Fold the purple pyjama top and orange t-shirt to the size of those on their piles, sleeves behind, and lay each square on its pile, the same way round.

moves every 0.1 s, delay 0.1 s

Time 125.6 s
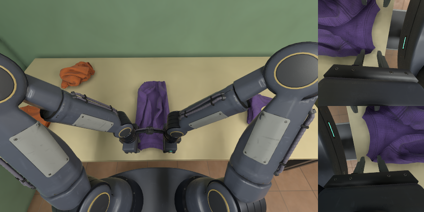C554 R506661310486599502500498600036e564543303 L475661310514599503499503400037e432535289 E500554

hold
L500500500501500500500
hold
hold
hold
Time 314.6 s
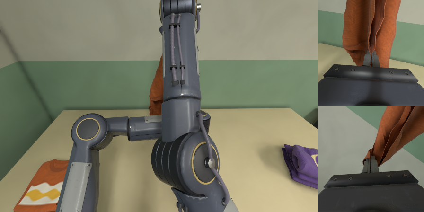C536 R518518401513530594421561491002e510552287 L517585389478520595597500523003e453572322 E500536

R502501497497493487500 L490499494506511506500
R502501497497492484500 L487498493508513507500
R502502497497492484500 L488498493508513507500
R502503497497492483500 L488498493507513508500
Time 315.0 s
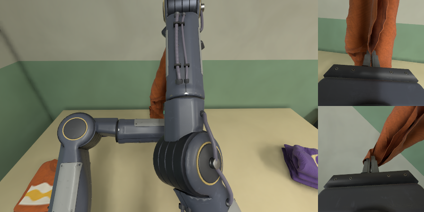C536 R518519401510532594435574482002e512550286 L513585387491510599599506508003e439569320 E500536

R503502496497491483500 L488498493506512507500
R503501496497491484500 L488498493506510507500
R504502496498492484500 L489498494505509507500e472498490
R503503497498491484500 L489498494505509507500
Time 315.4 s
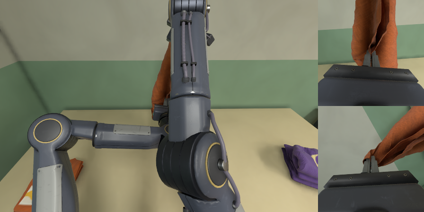C536 R520520400506534594460587471002e513548283 L507584384508501600598518492003e427567315 E500536

R502502496498491483500 L488497494505509506500
R503501496498491483500 L489496494504509506500
R503502496498491484500 L490497494503508507500
R504502496498491484500 L490497494504507508500
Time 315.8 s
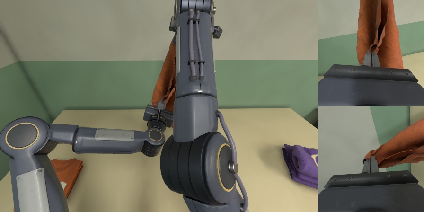C536 R520521399503536593484592465002e515547281 L503584382520497598595527482003e417564308 E500536

R503502496499491484500 L490497495503506507500
R504502496499491484500 L489496495503506507500
R503502496499491484500 L489495495503506507500
R504502496499491484500 L490496496503506508500
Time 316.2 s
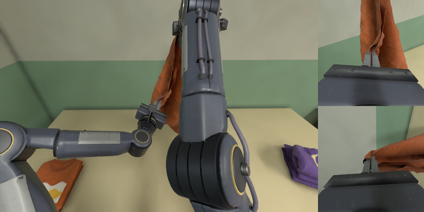C536 R522523398499538592514592462002e517545280 L498582380530494595588539474003e410561300 E500536

R504502495499491484500 L491496497502505508500
R504502495499490484500 L491496496502504508500e489494483
R503502495500490484500 L491496496502504508500e489494482
R504502496500490484500 L490496497501504509500e492493480
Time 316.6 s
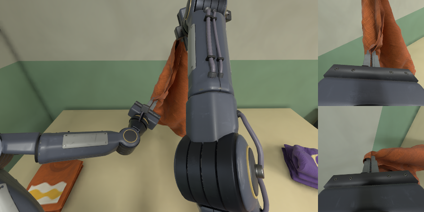C536 R523524397495540592537586465002e520543277 L494581379537495593582549470003e405558293 E500536

R504503496500491484500e510495496 L490494497501504509500
R505502495500491484500e510494495 L491493497502503509500
R505502494500491484500 L491493497502503510500
R505502495500491484500 L491492497501503510500
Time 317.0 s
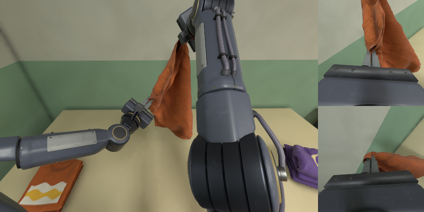C536 R525525395492542591563572472002e524541275 L489579378542499591572561467003e403554283 E500536

R504503495500491484500 L490491497501503510500
R505503494500491484500 L491490497501502510500
R506503494501491484500 L490489498501502510500
R506503494501492484500 L490488497501501510500
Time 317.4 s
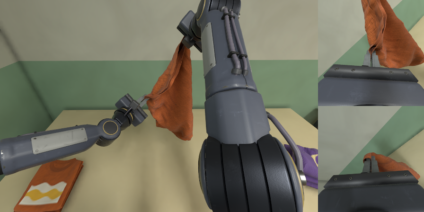C536 R526526394491543590580557481002e526539273 L486576378545504589562570465003e405549273 E500536

R505503494500492483500 L490487497501501511500
R505502493500492483500 L490486498501501511500
R506503493501492484500 L491487498500501511500
R505503493501492483500 L491486498500500511500
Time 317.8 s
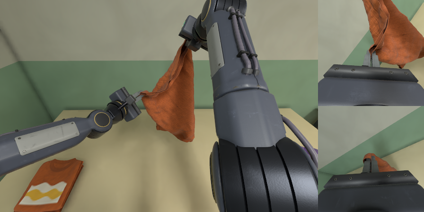C536 R528528392491545589593536491002e528538270 L481571377546510588550579465003e410543263 E500536

R505503493500492483500 L492486497500500510500
R505503493500492485500 L493488497500500509500
R505503494500493486500 L493488498500500509500
R504501495500494488500 L495489498500500507500
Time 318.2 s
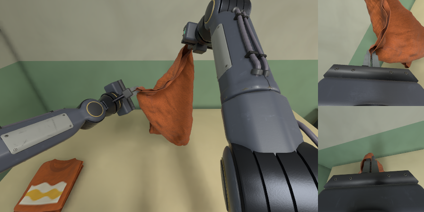C536 R530530390491547588599514503002e531537268 L478565377544517588537586465003e417539256 E500536

R503501496500495490500 L496491498499500506500
R503501496501495491500 L496493498499500505500
R502501495501495491500 L497492499499499505500
R503501495500494489500 L496491499498499506500
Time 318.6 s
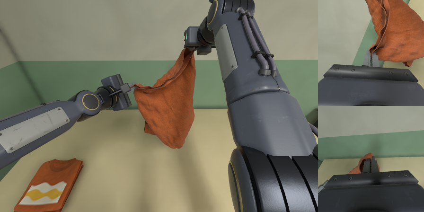C536 R531531388491548587599497511002e532536266 L476562377543522588529589464003e419538254 E500536

R504502494500492486500 L495489499498499508500
R504503494500491484500 L494489499498499508500
R503503493501491484500 L495488498498499508500
R503502494501491484500 L495489498498499508500
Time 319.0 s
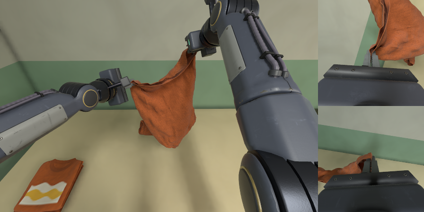C536 R532532386491550586595478522002e535535264 L474558377539528588521590462003e420538253 E500536

R504502494500491484500 L496489499498500508500
R504503494500491484500 L497489499497500507500
R503503494500491484500 L496489499497499507500
R503502493500491484500 L496489498497498507500
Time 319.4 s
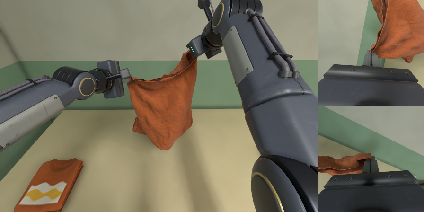C536 R533533384492551585584457534002e537535262 L472553377535536587511590458003e420538254 E500536

R503502493500490484500 L497489499497498506500e504499504
R503502494500490484500 L497489499497498506500
R503502494500490485500 L498489499497498507500
R503502494501490484500 L496489499497498507500
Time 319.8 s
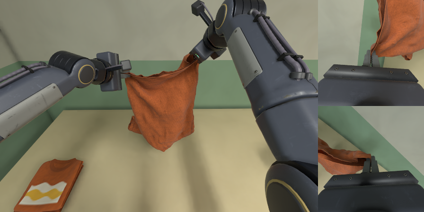C536 R535534382492553584566439545002e540534261 L470549377529543586504589455003e421538257 E500536

R503502494501490484500 L497490499497498505500
R502502494500490484500 L497489498497497505500
R503503493500491485500 L498490499497497505500
R502503494500491485500 L499490499497497505500
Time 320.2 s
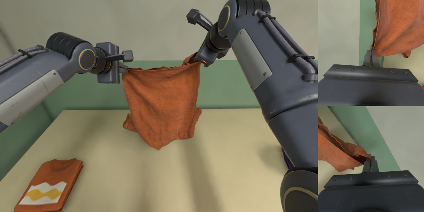C536 R535536380492555583543426553002e543533259 L468545377522549584498587450003e422538260 E500536

R502502494500490485500 L498490499497496505500
R503501494500489484500 L499490499497496505500
R503502493500489484500 L499490499497496504500
R502502493500490484500 L499490498497496504500
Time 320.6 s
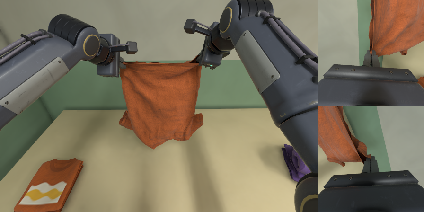C536 R536537378493557582513419557002e546533257 L468541377513555583495584446003e424538265 E500536

R501502494500490485500 L499489498497495504500
R501501495500492489500 L500492499498496503500
hold
hold
